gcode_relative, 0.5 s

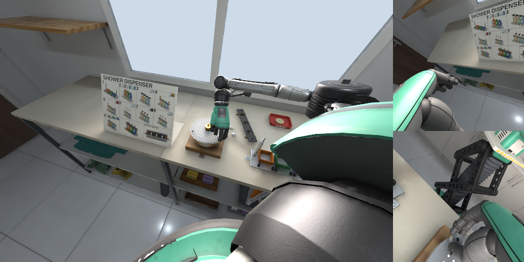R 354 -352 111, 0 -1 -100, -81 59 -1, 12, tips 15 33 124, 24 58 126, 6 61 126, -10 40 60, -21 40 54. L 380 196 391, 0 0 -100, -100 0 0, 96, tips 15 12 123, 21 -106 124, 4 -106 125, -13 -107 122, -28 -104 102. Base. Head -32 45. Camera 82 -43 554, 58 -37 -72, -53 -85 2

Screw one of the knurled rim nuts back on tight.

T1 G91 G1 X-1.6 Y0.1 Z-0.5 A0.5 B-0.2 C-59.0 S0.1
T1 M100 (thumb) 0.3 3.4 -1.2
T1 M100 (index) 0.0 -1.8 -0.9
T1 M100 (middle) 0.0 -0.9 -1.0
T1 M100 (ring) 0.2 1.6 -2.4
T1 M100 (little) -0.9 0.6 -2.8
